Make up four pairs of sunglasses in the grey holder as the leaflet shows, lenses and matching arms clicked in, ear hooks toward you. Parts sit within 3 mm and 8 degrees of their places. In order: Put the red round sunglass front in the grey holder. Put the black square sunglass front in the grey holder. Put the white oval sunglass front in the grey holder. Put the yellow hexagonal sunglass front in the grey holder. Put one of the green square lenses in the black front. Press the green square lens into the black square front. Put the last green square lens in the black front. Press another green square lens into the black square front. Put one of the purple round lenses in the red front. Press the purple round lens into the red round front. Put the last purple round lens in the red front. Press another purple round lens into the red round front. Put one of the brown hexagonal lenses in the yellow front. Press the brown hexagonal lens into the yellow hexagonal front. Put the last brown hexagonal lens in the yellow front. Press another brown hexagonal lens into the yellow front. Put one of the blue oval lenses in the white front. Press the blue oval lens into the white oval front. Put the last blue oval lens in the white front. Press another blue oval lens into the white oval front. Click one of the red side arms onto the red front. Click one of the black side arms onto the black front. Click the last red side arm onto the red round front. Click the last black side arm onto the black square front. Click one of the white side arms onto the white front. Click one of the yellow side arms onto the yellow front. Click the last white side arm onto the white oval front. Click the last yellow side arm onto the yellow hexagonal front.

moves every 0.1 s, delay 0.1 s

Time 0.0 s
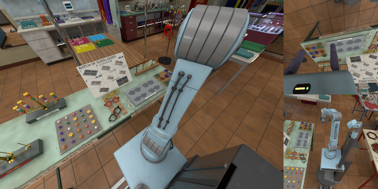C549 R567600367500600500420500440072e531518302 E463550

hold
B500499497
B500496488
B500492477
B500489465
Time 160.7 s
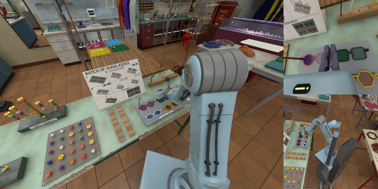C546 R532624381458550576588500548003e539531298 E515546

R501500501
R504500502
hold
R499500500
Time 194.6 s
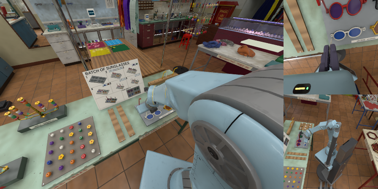C546 R508622336484594530588500548003e526521259 E515546

hold
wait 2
R498501505
R496503508
R496506507
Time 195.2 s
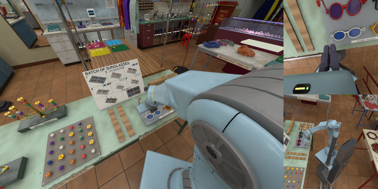C546 R508622338484594530587500548003e524522261 E515546

R498507504
R499506502
R500506500
hold
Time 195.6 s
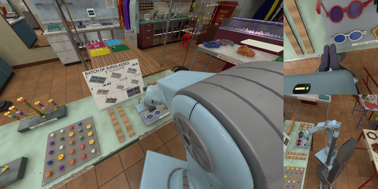C546 R507625339484594530587500548003e522522263 E515546

R500501500
hold
hold
R500502500
R500505500
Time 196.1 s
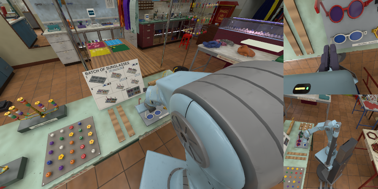C546 R507626339484594530587500548003e522523264 E515546

R500507501
R500508501
R499510501
R499511501
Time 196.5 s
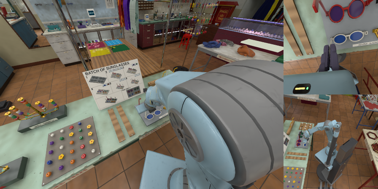C546 R507627339483594529588500548003e521523265 E515546

R499512501
hold
hold
hold
